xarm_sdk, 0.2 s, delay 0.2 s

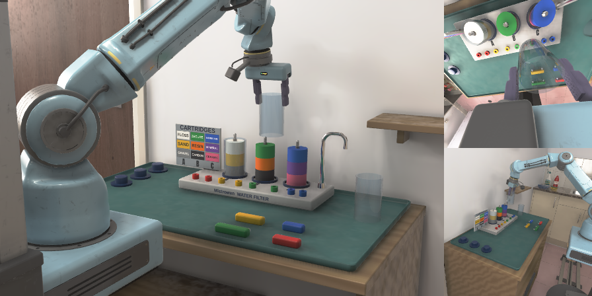R 678 -38 258, 18 -1 -98, 0 -100 1, 59. Base. Camera -558 -664 445, 84 50 -22, 51 -86 0
arm.set_servo_cartesian([677.8, -38.4, 258.4, 179.7, -10.5, 0.1])
arm.set_gripper_position(693)
base.move(0.0, 0.0, 0.0)

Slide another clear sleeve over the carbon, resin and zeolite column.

arm.set_servo_cartesian([736.1, 9.0, 245.1, 179.7, -10.5, 0.1])
arm.set_gripper_position(637)
